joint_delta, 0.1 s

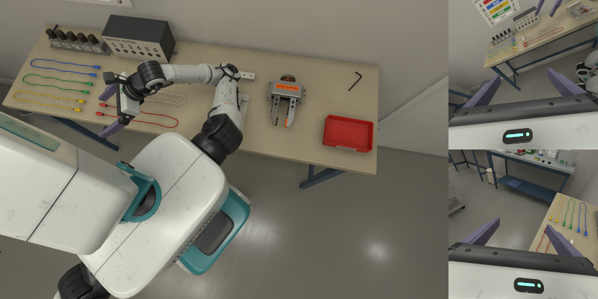R joints 47 45 -25 140 -109 77 21, 424 -66 216, 51 67 -54, 79 -62 -3, 128. L joints -23 72 63 100 126 -94 119, 378 414 272, 47 -70 -54, -88 -40 -26, 128. Torso joints 352. Base. Camera -119 -112 846, 24 -18 -95, -76 -65 -7

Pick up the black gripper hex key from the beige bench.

R499501500500499499500500 L500500500501500501501500 B500500498
